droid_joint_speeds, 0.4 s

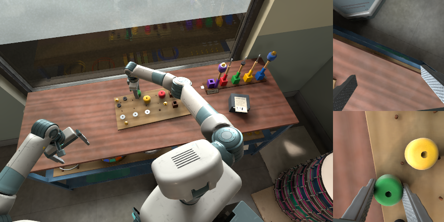R joints 67 23 -66 49 -115 86 158, 773 -276 31, 0 0 -100, -70 71 0, 51. L joints 91 46 -86 110 -88 94 -115, 570 235 252, 0 0 -100, 0 100 0, 128. Torso joints 745. Base. Camera 42 91 1176, 37 -32 -87, -67 -74 -1

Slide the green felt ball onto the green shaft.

[0.06, 0.17, 0.06, 0.26, 0.06, 0.17, 0.19, 0.64, 0.00, 0.00, 0.00, 0.00, 0.00, 0.00, 0.00, 0.00, 0.000, 0.000, 0.000, 0.000]
